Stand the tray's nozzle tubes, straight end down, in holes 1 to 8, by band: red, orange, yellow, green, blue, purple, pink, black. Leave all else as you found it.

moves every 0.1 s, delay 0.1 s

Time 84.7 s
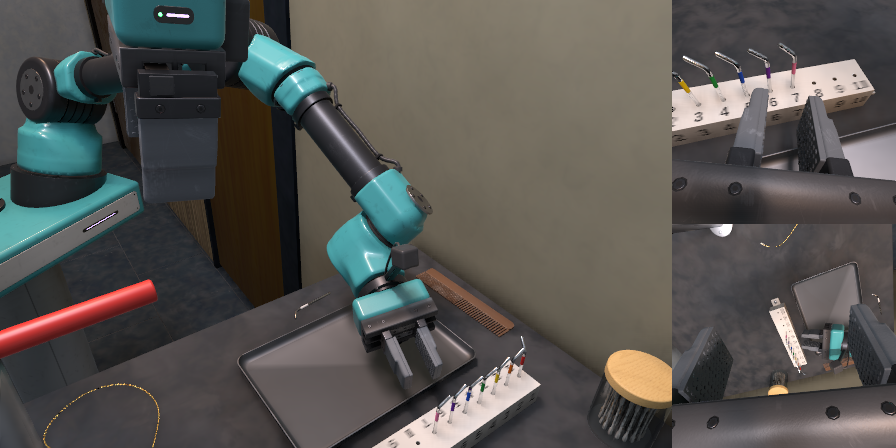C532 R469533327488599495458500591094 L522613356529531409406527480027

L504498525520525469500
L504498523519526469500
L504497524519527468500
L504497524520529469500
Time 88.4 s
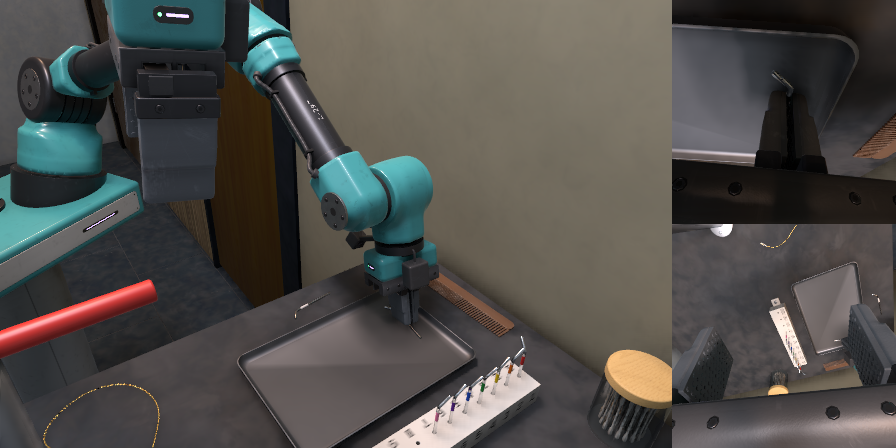C532 R469533327488599495458500591094 L522627393512597477589500546003

hold
L499495499
L500487496500498501500
L502478488496490505500
L503474482492480510500
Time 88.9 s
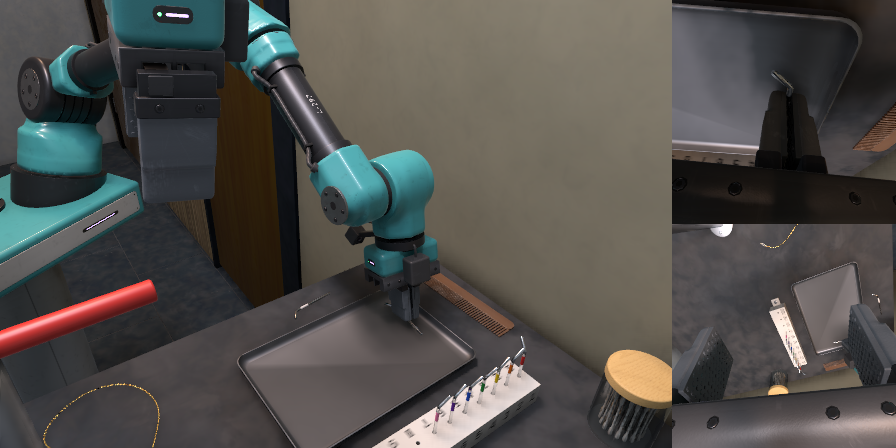C532 R469533327488599495458500591094 L522623391511597477587502549003

L503477480487469516500
L504482480484461522500
L504487481482458526500
L502489480482458527500
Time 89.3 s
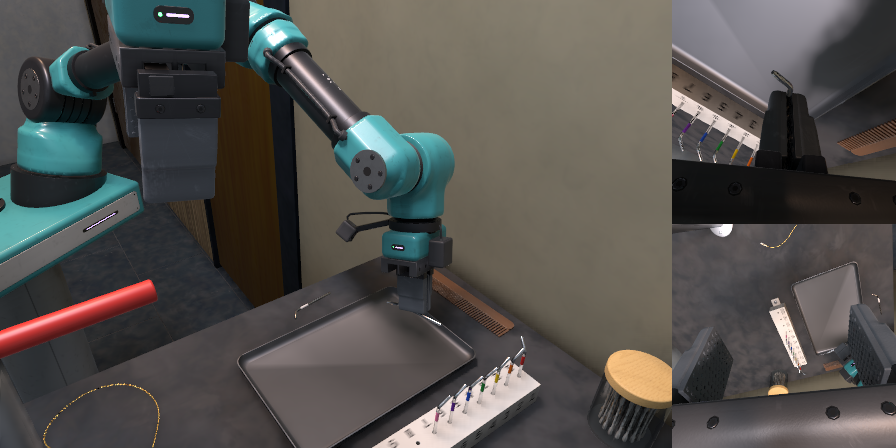C532 R469533327488599495458500591094 L523613382500590457541539582003

L501491478483459529500
L500492477483461531500
L498494476482463533500
L497494474481464534500
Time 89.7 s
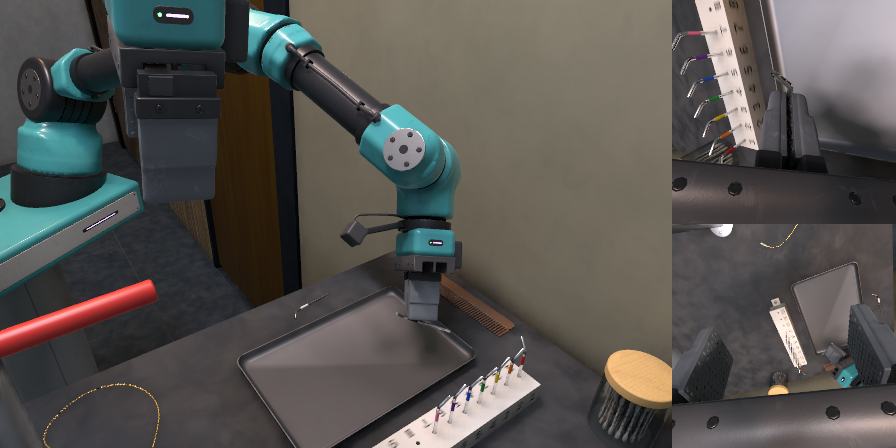C532 R469533327488599495458500591094 L523610373495577436477561576003

L495497472481466536500
L494497472481469537500
L494498473481472538500
L494498473481474537500
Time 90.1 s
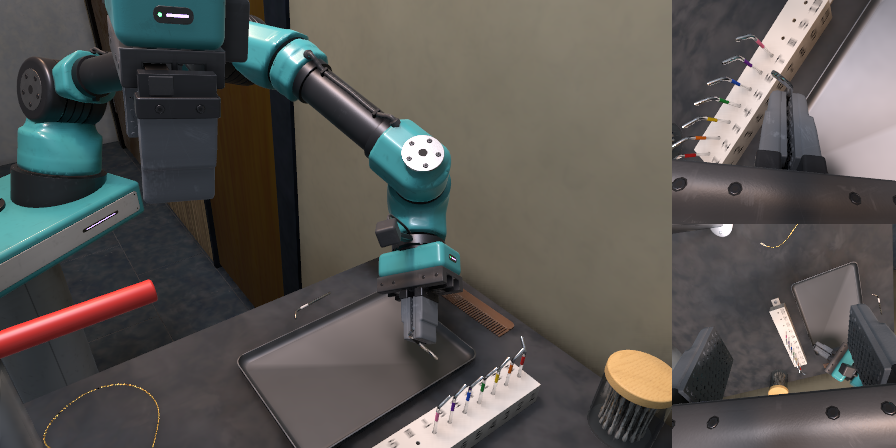C532 R469533327488599495458500591094 L521608361496552415417546532003

L494500473482479533500
L495500474484484528500
L496502475489490520500
L498503477494495510500
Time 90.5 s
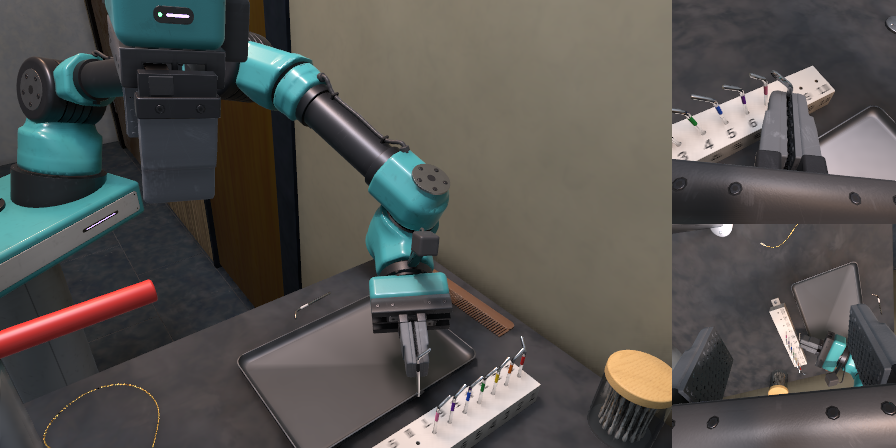C532 R469533327488599495458500591094 L519607348503528404400504498003

L499504483498498504500
L500503491
L500502497
L500501499
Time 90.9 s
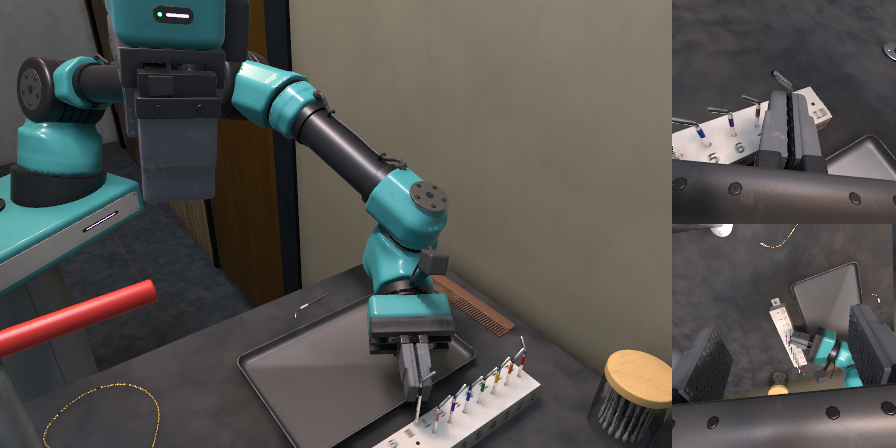C532 R469533327488599495458500591094 L519609343504527404400500496003

hold
hold
L500501497
L500501493
L499501490
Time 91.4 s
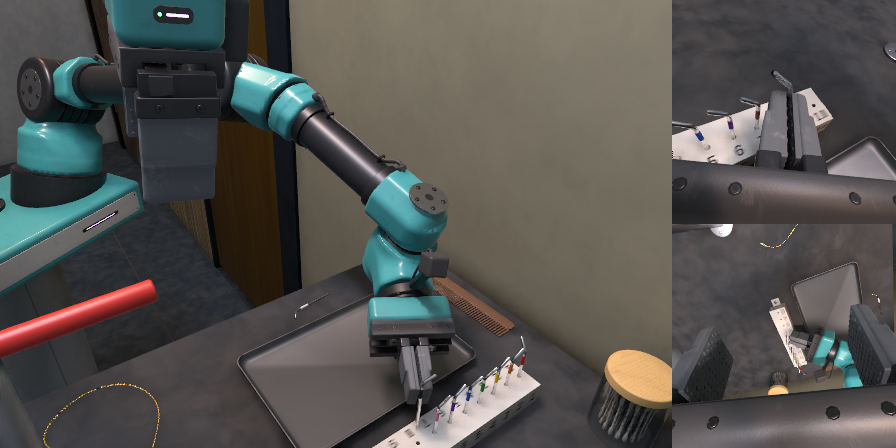C532 R469533327488599495458500591094 L519609342504527404400500496003

L500501490
L500500492
L500500494
hold
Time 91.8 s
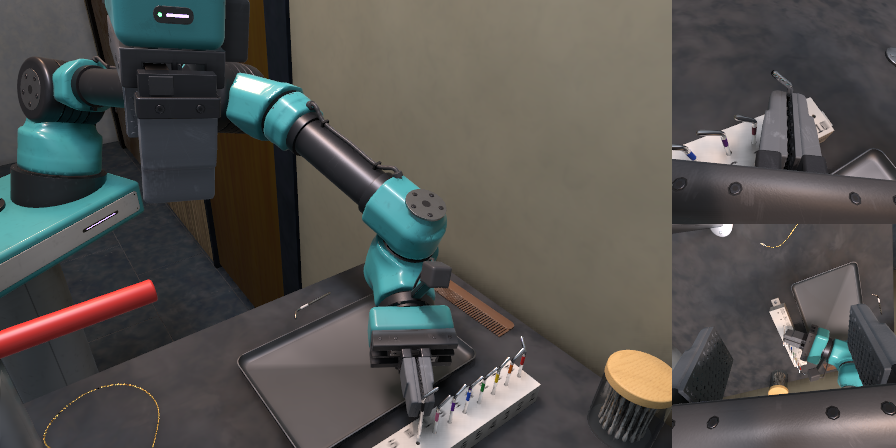C532 R469533327488599495458500591094 L519609338504526404400500496003

hold
hold
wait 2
L500501500
L500503500
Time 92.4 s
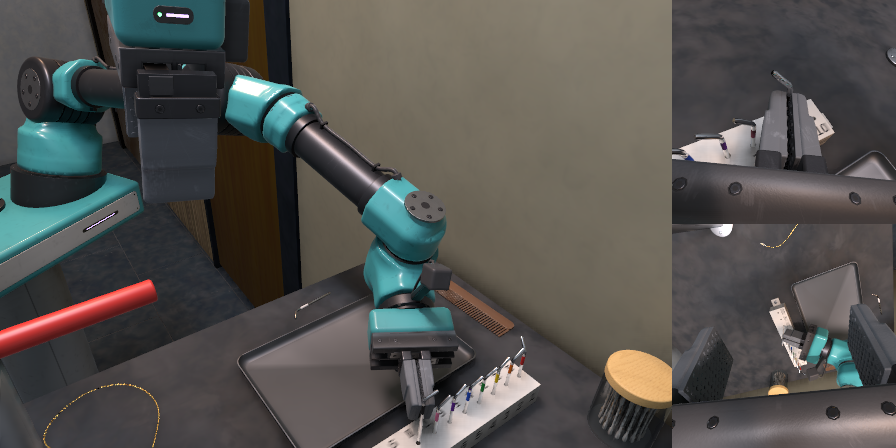C532 R469533327488599495458500591094 L519609338504527404400500496003

L500503500
L500502500
L500502500
L500502500
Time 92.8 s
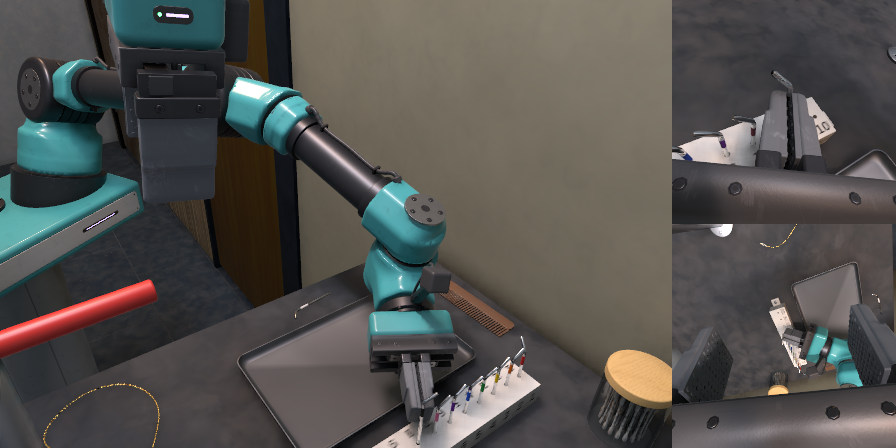C532 R469533327488599495458500591094 L519610338504527404400500496003

L500502500
L500503500
L500504500
L500504500
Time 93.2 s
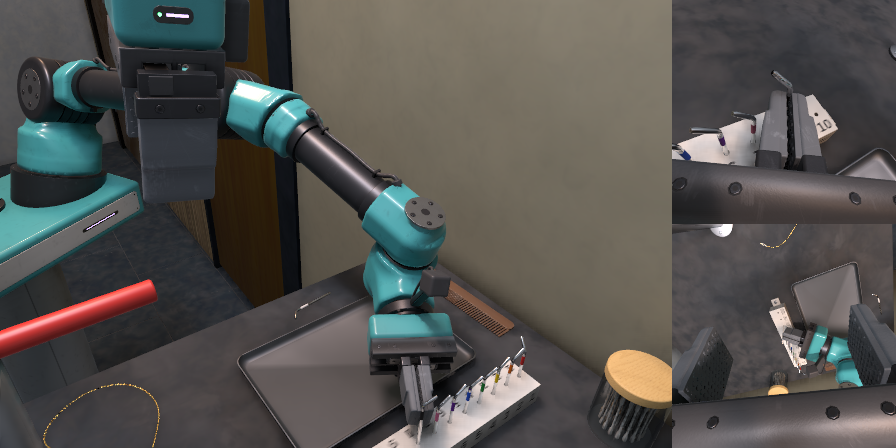C532 R469533327488599495458500591094 L519612338504527404400500496003

L500505500
L500505500
L500505500
L499505500
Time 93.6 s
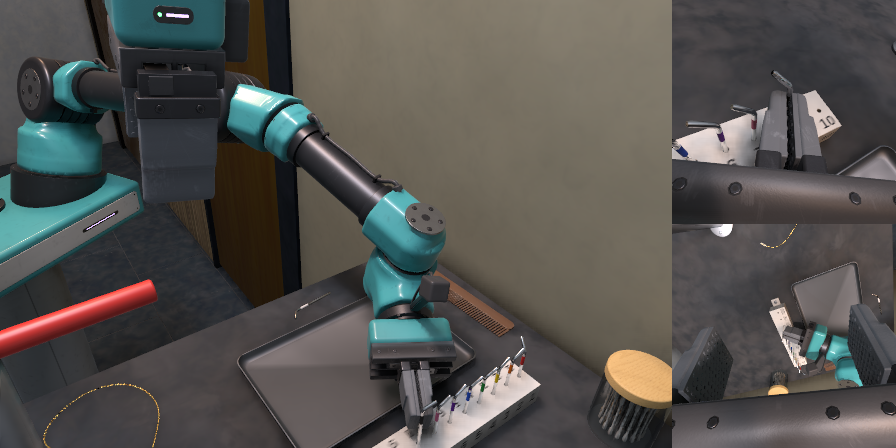C532 R469533327488599495458500591094 L519613338504527404400500496003

L499506500
L500505500
hold
hold
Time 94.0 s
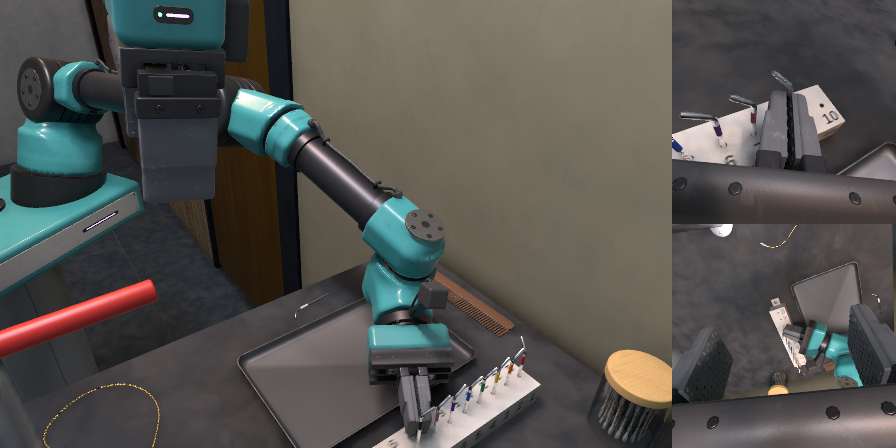C532 R469533327488599495458500591094 L518616338504527404400500496002

hold
L500500500500500500511
hold
hold
hold
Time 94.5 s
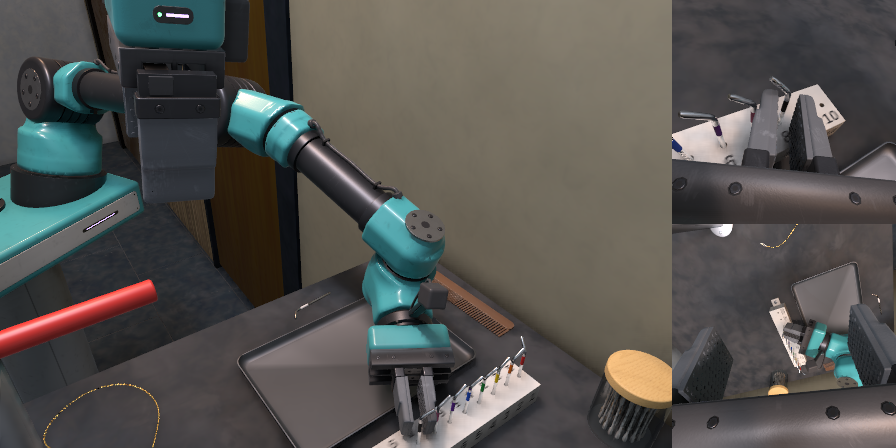C532 R469533327488599495458500591094 L518616338504527404400500496014

L500499503
L500496508
L500489518499500500500
L499481529498500501500
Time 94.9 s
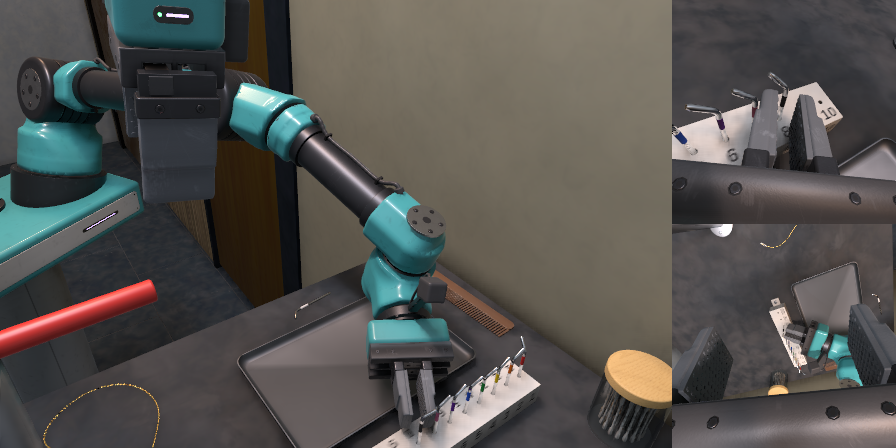C532 R469533327488599495458500591094 L518614340504526404400500496014

L499471537495501501540
L498464540492502500540
L499463538489501500540
L499467531488500500540
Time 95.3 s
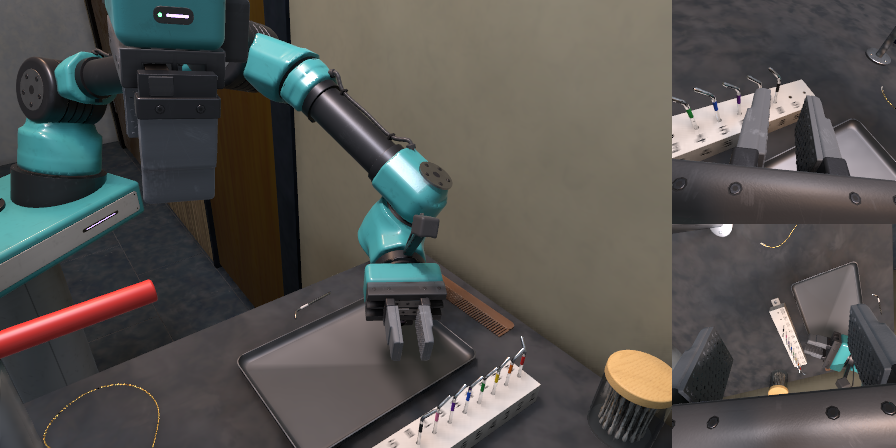C532 R469533327488599495458500591094 L518601356503517402400499496028

L500479522491500499540
L500492514495500499540
L499500507497500500540
L500501502499500500535
